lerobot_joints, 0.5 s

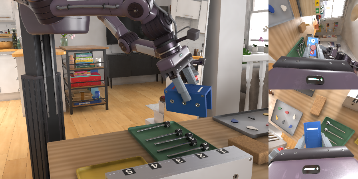R joints 67 24 -53 41 -62 -23 -85, 736 -215 144, 41 20 -89, -9 -96 -26, 53. L joints 37 9 -35 57 -29 5 -79, 704 -60 160, 60 -77 -20, -1 -26 97, 19. Torso joints 795. Camera 935 -895 303, -48 85 -21, 88 48 -2
{"right_j1.pos": 66.9, "right_j2.pos": 24.1, "right_j3.pos": -53.2, "right_j4.pos": 41.5, "right_j5.pos": -62.1, "right_j6.pos": -23.1, "right_j7.pos": -84.7, "right_grip.pos": 48, "left_j1.pos": 37.0, "left_j2.pos": 8.6, "left_j3.pos": -34.7, "left_j4.pos": 56.6, "left_j5.pos": -29.2, "left_j6.pos": 5.4, "left_j7.pos": -79.0, "left_grip.pos": 17, "t1.pos": 795.0}

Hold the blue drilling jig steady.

{"right_j1.pos": 66.9, "right_j2.pos": 24.2, "right_j3.pos": -53.1, "right_j4.pos": 41.7, "right_j5.pos": -62.3, "right_j6.pos": -23.1, "right_j7.pos": -84.5, "right_grip.pos": 39, "left_j1.pos": 35.5, "left_j2.pos": 7.9, "left_j3.pos": -34.8, "left_j4.pos": 58.1, "left_j5.pos": -27.2, "left_j6.pos": 4.4, "left_j7.pos": -79.3, "left_grip.pos": 0, "t1.pos": 795.1}
